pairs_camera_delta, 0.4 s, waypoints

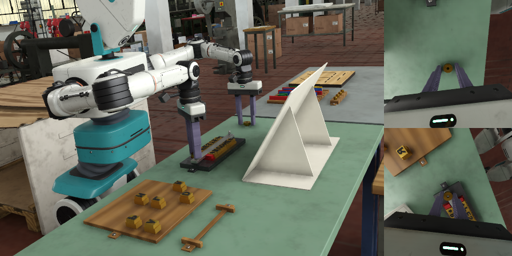R 11 77 1283, 10 95 29, -34 -24 91, 27. L 223 -26 1658, 10 95 30, -87 -6 48, 44. Camera 496, -10 -95 -30

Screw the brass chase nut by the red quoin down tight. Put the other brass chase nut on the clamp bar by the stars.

R: position x=+0 y=+0 z=+0 grip=-9 | L: position x=+0 y=-2 z=+0 rotation rx=-0.1 ry=+0.0 rz=-0.1 grip=-26
